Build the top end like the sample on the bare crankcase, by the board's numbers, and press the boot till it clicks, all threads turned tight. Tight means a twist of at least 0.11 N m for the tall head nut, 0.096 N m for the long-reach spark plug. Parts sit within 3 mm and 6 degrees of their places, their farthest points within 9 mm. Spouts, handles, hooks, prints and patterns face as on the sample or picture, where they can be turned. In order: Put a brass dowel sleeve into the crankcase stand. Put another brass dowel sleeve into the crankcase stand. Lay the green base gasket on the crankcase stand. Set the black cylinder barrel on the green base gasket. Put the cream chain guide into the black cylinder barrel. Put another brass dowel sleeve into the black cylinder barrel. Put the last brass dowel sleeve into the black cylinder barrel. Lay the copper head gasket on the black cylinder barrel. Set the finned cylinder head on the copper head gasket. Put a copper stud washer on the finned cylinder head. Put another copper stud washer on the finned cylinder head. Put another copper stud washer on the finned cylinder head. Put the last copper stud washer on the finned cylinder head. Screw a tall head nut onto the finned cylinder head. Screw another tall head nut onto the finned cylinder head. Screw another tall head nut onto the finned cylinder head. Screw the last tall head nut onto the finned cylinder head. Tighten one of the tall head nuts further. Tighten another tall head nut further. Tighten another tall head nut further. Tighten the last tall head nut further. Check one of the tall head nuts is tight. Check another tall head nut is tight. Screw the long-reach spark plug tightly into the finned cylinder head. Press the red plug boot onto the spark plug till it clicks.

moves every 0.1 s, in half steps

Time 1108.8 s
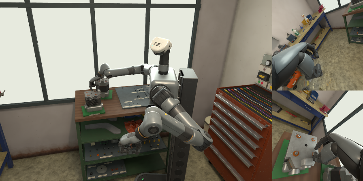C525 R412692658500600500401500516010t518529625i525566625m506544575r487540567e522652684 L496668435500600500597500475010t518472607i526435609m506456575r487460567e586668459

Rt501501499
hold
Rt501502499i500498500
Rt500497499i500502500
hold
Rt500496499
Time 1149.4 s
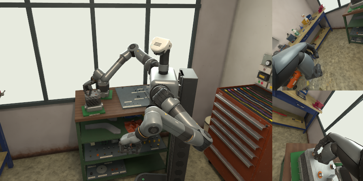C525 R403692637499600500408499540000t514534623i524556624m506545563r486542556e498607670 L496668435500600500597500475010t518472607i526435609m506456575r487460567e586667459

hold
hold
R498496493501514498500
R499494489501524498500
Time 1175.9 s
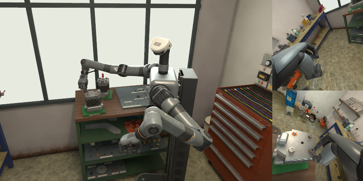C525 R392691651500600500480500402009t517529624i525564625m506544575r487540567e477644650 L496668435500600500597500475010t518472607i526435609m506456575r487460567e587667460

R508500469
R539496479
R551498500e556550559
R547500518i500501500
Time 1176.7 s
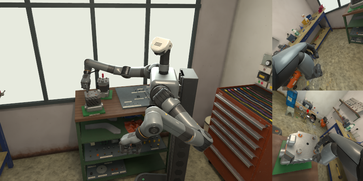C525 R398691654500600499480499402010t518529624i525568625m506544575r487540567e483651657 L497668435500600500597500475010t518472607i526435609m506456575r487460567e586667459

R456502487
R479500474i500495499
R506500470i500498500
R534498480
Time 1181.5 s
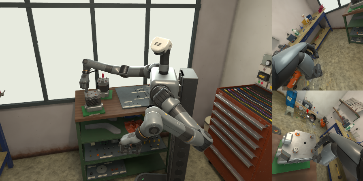C525 R393691653500600499480499402010t517529623i525566625m506544575r487540567e480648653 L496668435500600500597500475010t518472607i526435609m506456575r487460567e586667460

R477502475i500495499
R503500472
R532498479i500499500
R548498495
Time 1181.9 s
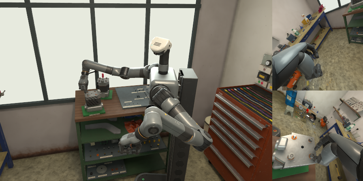C525 R395691648499600501480500402011t512526623i525564625m506544575r487540567e481651654 L496668435500600500597500475010t518472607i526435609m506456575r487460567e586667459

R548500514i500501500
R530500525t507504500
R498498531t503503500
R469498523t501501500
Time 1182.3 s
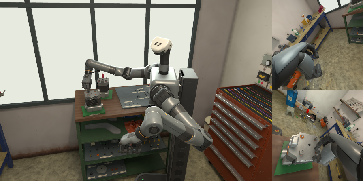C525 R399691654499600500480500402009t518528624i525565625m506544575r487540567e486655659 L497668435500600500597500475010t518472607i526435609m506456575r487460567e586667459

R454502505t499500500
R453502490i500497500
R472502478i499494499
R498498470
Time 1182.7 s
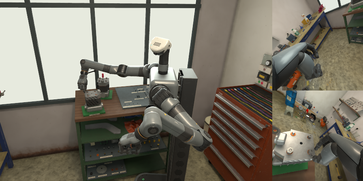C525 R391691650500600500480500402009t517528624i525564625m506544575r487540567e477645649 L496668435500600500597500475010t518472607i526435609m506456575r487460567e587667460

R527498476i500499500
R546498490i500501500
R543500511i500501500
R531500521t507503500
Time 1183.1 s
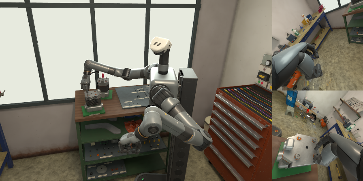C525 R399691650500600500480500402011t515526624i525564625m506544575r487540567e485656658 L496668435500600500597500475010t518472607i526435609m506456575r487460567e586667459

R502500513t505505500
R480504502t501502500
R478504497
R488502498
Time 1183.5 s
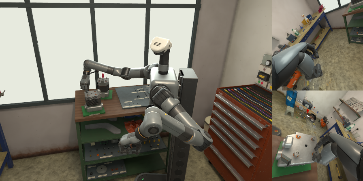C525 R396692651500600500480500402009t517529624i525564625m506544575r487540567e483653656 L496668435500600500597500475010t518472607i526435609m506456575r487460567e586667460

R496500501
hold
hold
hold
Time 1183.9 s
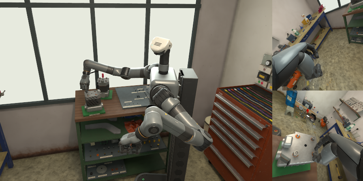C525 R396691651500600500480500402009t517529624i525564625m506544575r487540567e482652655 L496668435500600500597500475010t518472607i526435609m506456575r487460567e586667460

R500504500501480498500
R500504500501462498500
R501502498500470500500
R501500498500488500500
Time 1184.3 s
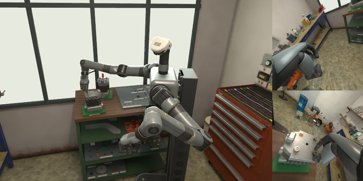C525 R396692651500600500498500400008t517529624i525564625m506544575r487540567e476644648 L496668435500600500597500475010t518472607i526435609m506456575r487460567e587667460

hold
hold
hold
hold
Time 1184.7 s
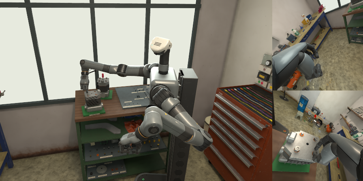C525 R396692651500600500499500400009t517529624i525564625m506544575r487540567e475643648 L496668435500600500597500475010t518472607i526435609m506456575r487460567e586667460

Rt500505500i500496500
R500502500500502500500
R500502500500504500500t500503500i500496500
R499502502500506500500t500499499i500495500
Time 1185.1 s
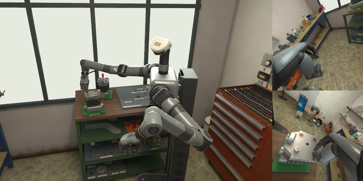C525 R396692651500600500497500400005t517531624i525560625m506544575r487540567e476644648 L496668435500600500597500475010t518472607i526435609m506456575r487460567e586667459

R500502500500508500500
R500502500500510500500i499495500
R499502502500514500500t501507498i500495498
R499502504500518500500t502520494i499485493m500500498r500500497
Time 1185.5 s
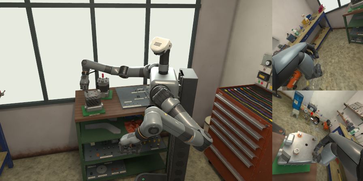C525 R396692651500600500488500401003t517531623i524557625m506544575r487540567e479648652 L496668435500600500597500475010t518472607i526435609m506456575r487460567e586667460

R499502504502522501500t504530489i498475487m500500497
R499500502502526501500t505531487i498472484r500500497
R499500502499530502500m500500497r500500497
R497500501499532502500m500500497r500500497e532526530
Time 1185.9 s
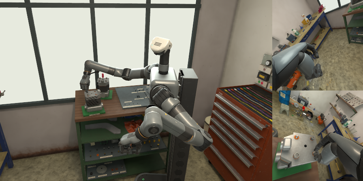C525 R396692651500600500468500405000t513534622i524556624m506544571r487540563e485655657 L496668435500600500597500475010t518472607i526435609m506456575r487460567e586667459

R497500501500532500500m500500497r500500497
R497500501500532500500m500500497r500500497
R497500503499532502500
R497500501499530502500t510528488m500500497r500501497
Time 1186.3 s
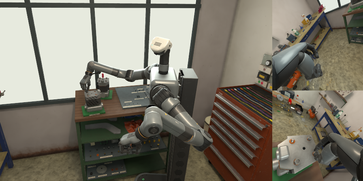C525 R397692651500600500447500415000t512535622i524556624m506544567r487540559e492660662 L496668435500600500597500475010t518472607i526435609m506456575r487460567e586667460

R497500501500520500500
Rt511529488m500500497
Rr500501499
hold
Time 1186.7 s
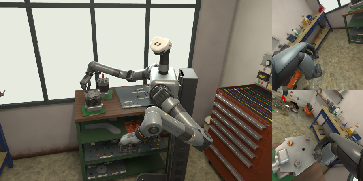C525 R396692651501600500442500419000t513534622i524556624m506544565r487542557e494662663 L496668435500600500597500475010t518472607i526435609m506456575r487460567e586667460

R497500501501502503500m500501499r500501499
R497500501501514503500
R497500501500526500500
R497500501500532500500t511529487
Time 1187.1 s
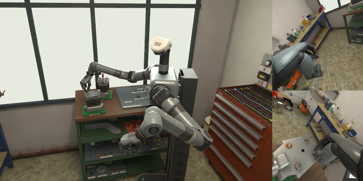C525 R396692651500600500434500425000t513534622i524556624m506545564r486542556e496664664 L496668435500600500597500475010t518472607i526435609m506456575r487460567e586667460

R497500501500534500500
R497498501500534500500
R497498501500534500500
R499498502501532503500
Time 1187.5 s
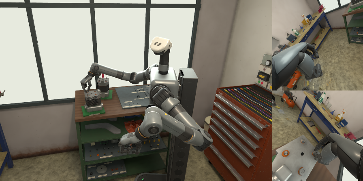C525 R396692652501600500417500444000t514534623i524556624m506545564r486542556e501667666 L496668435500600500597500475010t518472607i526435609m506456575r487460567e586667460

R500498500501532503500
R498498499500534500500t512530487
R497498501500534500500
R500498500500534500500
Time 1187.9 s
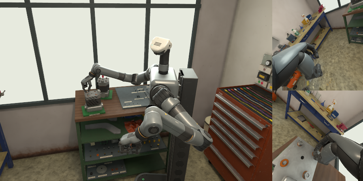C525 R397692652500600500405500469001t515533623i524556624m506545564r486542556e504670666 L496668435500600500597500475010t518472607i526435609m506456575r487460567e586667460

R500498500502532501500
R500498500500534500500
R501498498500534500500
R501498498500532500500
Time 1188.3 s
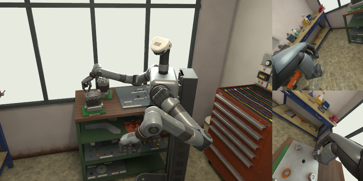C525 R397692652500600500400500494001t515534623i524556624m506545564r486542556e505673666 L496668435500600500597500475010t518472607i526435609m506456575r487460567e586667460

R501498498502534501500
R501498498502534501500
R501498498500532500500
R501498498500534500500
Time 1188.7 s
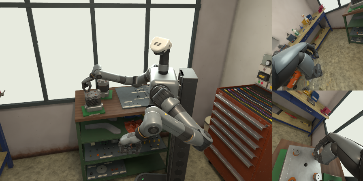C525 R397692652500600500402500518000t513534623i524556624m506545564r486542556e505675664 L496668435500600500597500475010t518472607i526435609m506456575r487460567e586667460

R501498498500532500500e494502494
R501496498500524500500
R500496500502516501500t514530486i498472484
R500496500502514501500
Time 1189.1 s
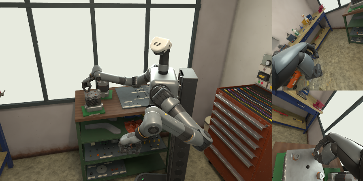C525 R397692652500600500406500534000t513534622i524556624m506545564r486542556e504675663 L496668435500600500597500475010t518472607i526435609m506456575r487460567e586667459

R501500498500500500500
R500500500
hold
Rt515530486
hold
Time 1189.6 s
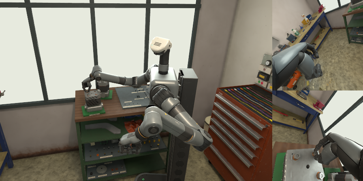C525 R397692652500600500405500532000t513534622i524556624m506545564r486542556e504675663 L496668435500600500597500475010t518472607i526435609m506456575r487460567e586667459

hold
R501496498500508500500
R501494496500520500500
R501494496502526501500
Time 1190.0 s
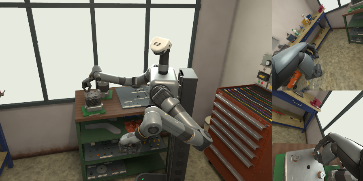C525 R397692652500600500409500541000t513534622i524556624m506545564r486542556e504676662 L496668435500600500597500475010t518472607i526435609m506456575r487460567e586667459

R501494496502528501500t516530486
R501498498500500500500
R501498498
hold
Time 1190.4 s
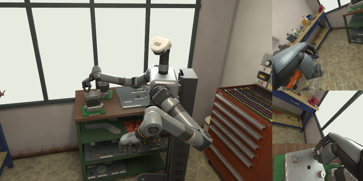C525 R397692653500600500409500542000t514534623i524556624m506545564r486542556e503676661 L496668435500600500597500475010t518472607i526435609m506456575r487460567e586667459

hold
hold
R501498498500502500500
R501498498500508500500
R501498496500516500500
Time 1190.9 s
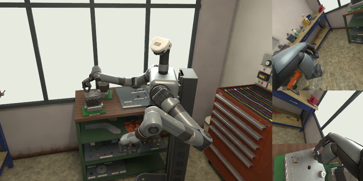C525 R397692653500600500411500545000t514534623i524556624m506545564r486542556e503676661 L496668435500600500597500475010t518472607i526435609m506456575r487460567e586667459

R501498496500518500500
R501498498500516500500
Rt516531485
hold
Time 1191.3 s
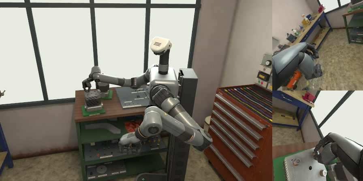C525 R397692653500600500415500553000t515534623i524556624m506545564r486542556e502677659 L496668435500600500597500475010t518472607i526435609m506456575r487460567e586667459

hold
R501500498500500500500
hold
hold
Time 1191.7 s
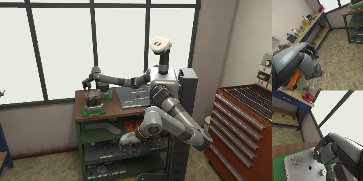C525 R398692653500600500415500552001t517533623i524557624m506545564r486542556e502677660 L496668435500600500597500475010t518472607i526435609m506456575r487460567e586667459

R499500497
Rt511527489i498474487
R499498496500502500500t504512497i499489496
Rt499500500i500501500
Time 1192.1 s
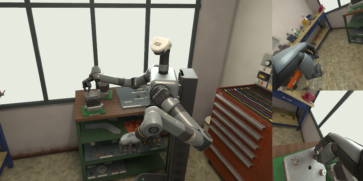C525 R398692653500600500415500553002t518533623i524558625m506545564r486542556e502677660 L496668435500600500597500475010t518472607i526435609m506456575r487460567e586667459

R499498496500502500500t499499500
Rt500499499i500501499
Rt501498499i500501499
Rt501496500i500504500m500500501r500500501
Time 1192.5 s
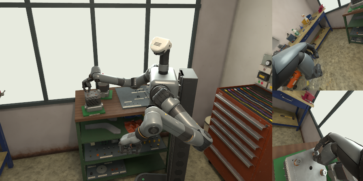C525 R397692652500600500415500553005t517531623i525560624m506545564r486542556e501677659 L496668435500600500597500475010t518472607i526435609m506456575r487460567e587667460

Rt501493500i501509500m500499505r500499505
Rt500495501i501507501m500498507
Rm500499507r500499505
Rm500500506r500499505
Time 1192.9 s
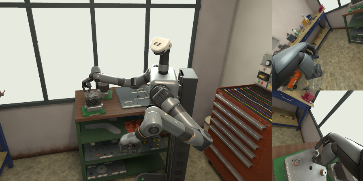C525 R397692652500600500415500553015t518524624i525568625m506543571r487541562e501677659 L496668435500600500597500475010t518472607i526435609m506456575r487460567e587667460

Rt499500500r500499505
R500500500m500500503
hold
Rm500500501r500500501
R500496500
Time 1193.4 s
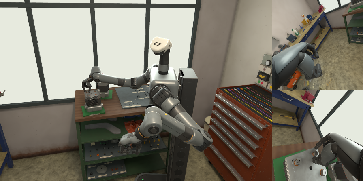C525 R398692652500600500415500553014t517525624i525568625m506543575r487540566e501677659 L496668435500600500597500475010t518472607i526435609m506456575r487460567e586667459

R500494500
R500488500
R500484500
R506476502
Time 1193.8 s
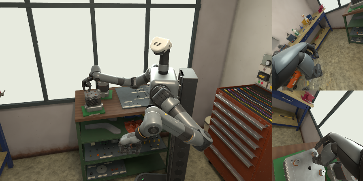C525 R398690652500600500415500553014t517525624i525568625m506543575r487540567e501676659 L496668435500600500597500475010t518472607i526435609m506456575r487460567e586667459

R513472506
R538472517500496500500
R570476530500492500500
R593486543500488500500
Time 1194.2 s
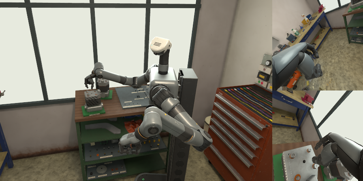C525 R403685655500600500414500552014t517525624i525568625m506543575r487540567e507676664 L496668435500600500597500475010t518472607i526435609m506456575r487460567e586667459

R608498550500486500500
R611508551501484498500
R612514549499482497500
R610520548499482497500
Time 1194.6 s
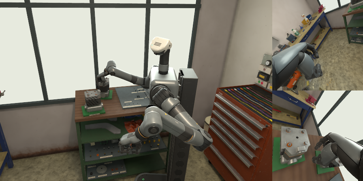C525 R429685667499600500408499540014t517525624i525568625m506543575r487540567e530681671 L496668435500600500597500475010t518472607i526435609m506456575r487460567e586667459

R610522548501484498500
R610524548501484498500
R610526550501482498500
R610528550499482497500
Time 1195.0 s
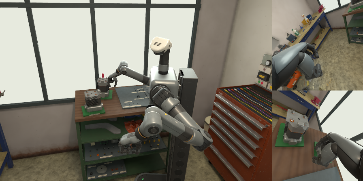C525 R453690677499600500404499528014t517525624i525568625m506543575r487540567e557684669 L496668435500600500597500475010t518472607i526435609m506456575r487460567e586667459

R608528548499484497500
R606530547501484498500
R608530550501484498500
R608530548501482498500
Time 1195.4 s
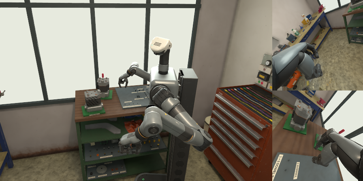C525 R476697688499600500401499516014t517525624i525568625m506543575r487540567e579684659 L496668435500600500597500475010t518472607i526435609m506456575r487460567e586667459

R606532547499482497500
R606534549498484499500
R606536549500484500500
R605538546501482498500
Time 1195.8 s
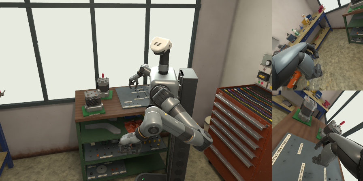C525 R499704698499600500400499503014t517525624i525568625m506543575r487540567e592681649 L496668435500600500597500475010t518472607i526435609m506456575r487460567e586667459

R606542547501482498500
R603544546499484497500
R599548545499484497500
R584552537501486498500
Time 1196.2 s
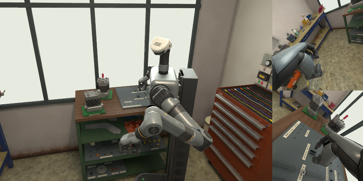C525 R521713708499600500400499491014t517525624i525568625m506543575r487540567e599677644 L496668435500600500597500475010t518472607i526435609m506456575r487460567e586667459

R570554530500490500500
R542544519
R520530509501498498500
R505516504
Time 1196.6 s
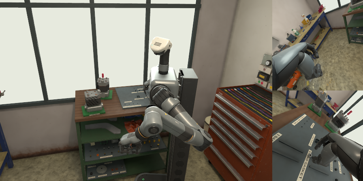C525 R532723712499600500401499486014t517525624i525568625m506543575r487540567e599677642 L496668435500600500597500475010t518472607i526435609m506456575r487460567e586667459

R501508503
R500504500
hold
hold
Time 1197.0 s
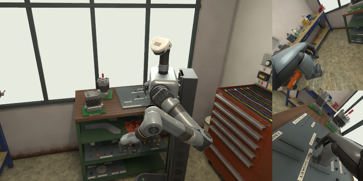C525 R532724713500600500401500486014t517525624i525568625m506543575r487540567e599677643 L496668435500600500597500475010t518472607i526435609m506456575r487460567e586667459

R497512497500496500500t500502500i500498500
R496524494500492500500t501504499i500496499
R498528495500494500500t500501500i500499500
R499528497500496500500
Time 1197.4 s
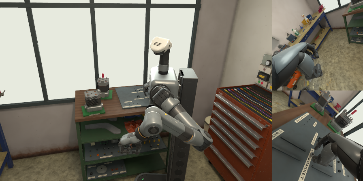C525 R532728712500600500402500482011t517527623i525565625m506543575r487540567e598678643 L496668435500600500597500475010t518472607i526435609m506456575r487460567e586667459

R499522497
R501514498
R500508500
R500504500
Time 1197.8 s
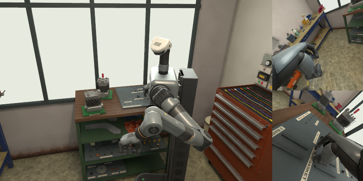C525 R532732712500600500402500481012t517526624i525566625m506543575r487540567e598679642 L496668435500600500597500475010t518472607i526435609m506456575r487460567e586667459

hold
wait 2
R500502500t500505500i499494500
hold
Ri499494500
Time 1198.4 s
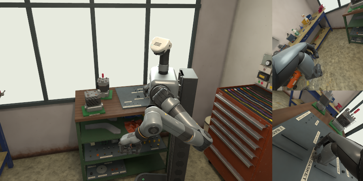C525 R531732712499600500402499481007t517529624i525563625m506543575r487540567e598679642 L496668435500600500597500475010t518472607i526435609m506456575r487460567e586667459

Rt500504500i499493499
Rt500504500i499493499
Rt500502500i500497500
R500500500t501503499i500496499
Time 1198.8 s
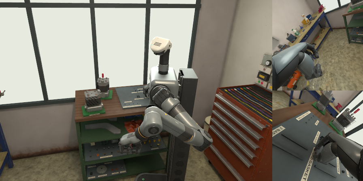C525 R531732712499600500402499482003t516531624i524558626m506543575r487540567e598679642 L496668435500600500597500475010t518472607i526435609m506456575r487460567e586667460

R500498500t501508498i499492497m500500497r500500497
R499492502t501511497i499489496
R497484501i499490496m500500497r500500497
R495474496t502512497i499489496m500500497r500500497
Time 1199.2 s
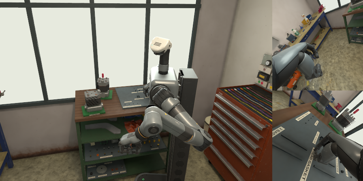C525 R531731712499600500402499481002t515532623i524557625m506544572r487540564e598679643 L496668435500600500597500475010t518472607i526435609m506456575r487460567e586667460

R490466492500502500500t503511497m500500497r500500497
R469450481500506500500m500500497r500500497
R444438466500510500500
R423436454500514500500t504511497m500500497r500500497
